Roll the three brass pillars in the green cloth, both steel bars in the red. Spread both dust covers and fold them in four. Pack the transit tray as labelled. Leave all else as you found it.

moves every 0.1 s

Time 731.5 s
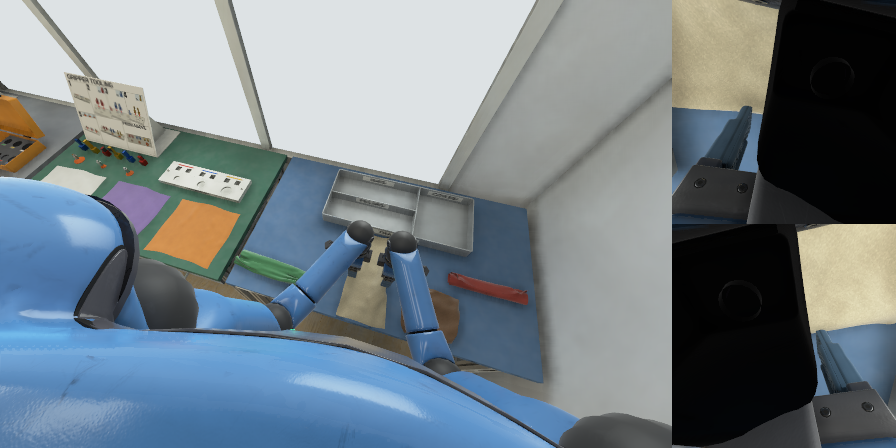C560 R546713324500600500529500596070e555652245 L519713333500600500471500404070e466652273

hold
hold
L501502499
R500501499 L501504499
R501502498 L501508498
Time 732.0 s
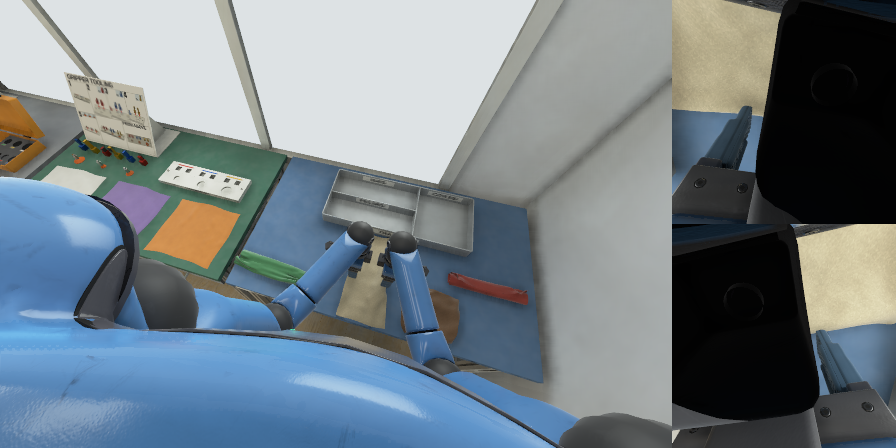C560 R546713324500600500529500596070e556652245 L519714333500600500471500404070e466652273

R501502498 L502511498
R500502499 L502512498
R500502499 L501512498
L500511499
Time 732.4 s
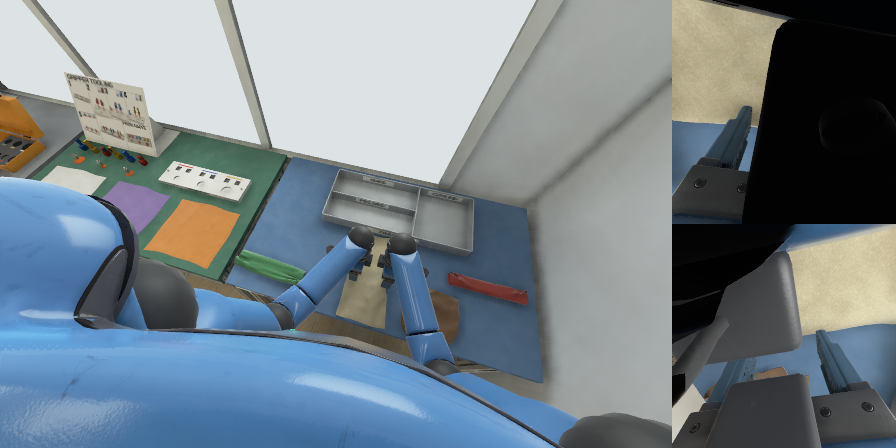C560 R546714324500600500529500596070e556652244 L520719332500600500471500404070e466652273

R500500499 L500510499
L500509500
L500508500
L500505500
